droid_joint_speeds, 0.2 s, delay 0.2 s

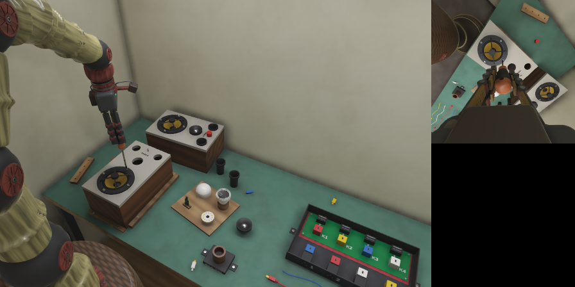R joints -33 -3 28 102 -1 51 -105, 438 263 298, 2 0 -100, 65 76 1, 31. Torso joints 276. Base. Camera -30 -477 954, 61 45 -65, 59 -81 0

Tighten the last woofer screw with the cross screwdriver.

[0.00, 0.03, 0.00, -0.04, -0.01, 0.06, 2.14, 0.99, 0.000, 0.000, 0.000, 0.00]
